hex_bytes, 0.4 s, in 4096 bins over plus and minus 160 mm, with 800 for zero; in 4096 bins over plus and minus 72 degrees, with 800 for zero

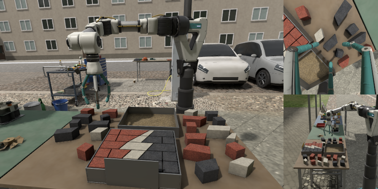R -225 252 724, 0 100 0, -29 0 96, 94, tips 0 -54 200, 46 26 199, -46 26 199. Base. Camera 404, -1 28 96, 100 2 0

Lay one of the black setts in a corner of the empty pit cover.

7ED80796C7FB7FC9AF71B80079080B89284E80976E84E809800800800
